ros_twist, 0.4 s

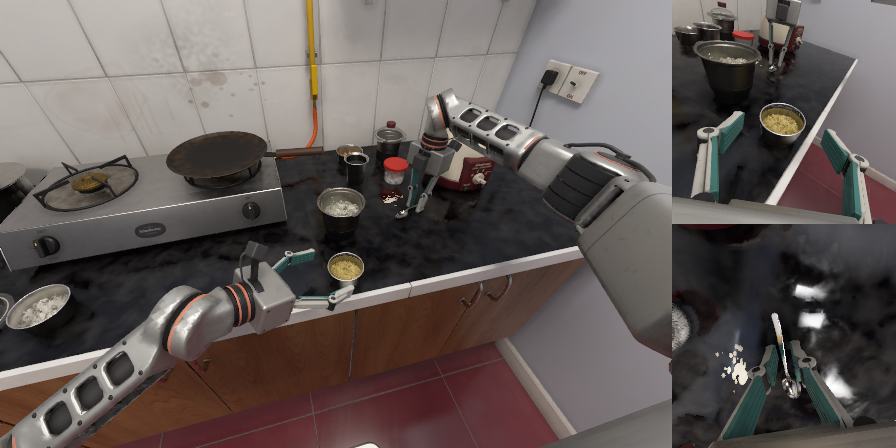R 692 -401 19, -3 7 -100, -89 -45 0, 20. L 473 -86 67, 42 -83 -38, -89 -45 0, 110. Camera 134 -20 515, 72 -18 -67, -24 -97 0

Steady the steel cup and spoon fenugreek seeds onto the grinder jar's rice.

right_twist: {linear: {x: 0.000, y: 0.000, z: 0.000}, angular: {x: 0.00, y: 0.00, z: 0.00}}
right_gripper: {position: 0.000}
left_twist: {linear: {x: 0.000, y: 0.000, z: 0.000}, angular: {x: 0.00, y: 0.00, z: 0.00}}
left_gripper: {position: 0.110}
